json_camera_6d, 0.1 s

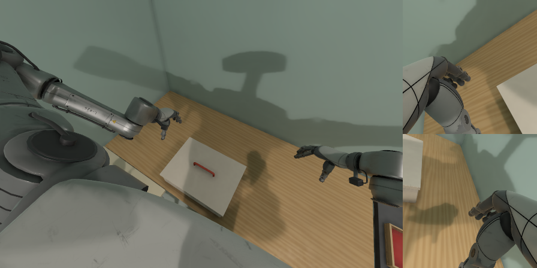R 448 137 632, -7 61 79, -41 -74 54, 104, tips 9 -10 133, 25 109 136, 7 112 136, -11 113 131. L -142 -24 726, -2 61 79, -46 70 -55, 104, tips 9 10 133, 25 -112 135, 6 -113 136, -12 -113 131. Base. Head 28 54. Camera 813, 0 -58 -81
{"right": {"position": [0.448, 0.137, 0.632], "rotation": [-0.912, 0.285, -0.296, -0.406, -0.740, 0.537], "gripper": 0.104, "thumb": [0.009, -0.010, 0.133], "index": [0.025, 0.109, 0.136], "middle": [0.007, 0.112, 0.136], "ring": [-0.011, 0.113, 0.131]}, "left": {"position": [-0.142, -0.024, 0.726], "rotation": [0.886, 0.378, -0.270, -0.464, 0.698, -0.545], "gripper": 0.104, "thumb": [0.009, 0.010, 0.133], "index": [0.025, -0.112, 0.135], "middle": [0.006, -0.113, 0.136], "ring": [-0.012, -0.113, 0.131]}, "base": [0.000, 0.000, 0.000], "head": [0.489, 0.943]}

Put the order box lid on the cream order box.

{"right": {"position": [0.450, 0.141, 0.627], "rotation": [-0.914, 0.280, -0.294, -0.400, -0.741, 0.539], "gripper": 0.103, "thumb": [0.008, -0.010, 0.133], "index": [0.025, 0.112, 0.135], "middle": [0.007, 0.113, 0.136], "ring": [-0.011, 0.114, 0.132]}, "left": {"position": [-0.169, -0.042, 0.736], "rotation": [0.898, 0.359, -0.257, -0.441, 0.719, -0.538], "gripper": 0.103, "thumb": [0.008, 0.010, 0.133], "index": [0.025, -0.112, 0.135], "middle": [0.006, -0.112, 0.136], "ring": [-0.012, -0.113, 0.131]}, "base": [0.000, 0.000, -0.001], "head": [0.488, 0.943]}
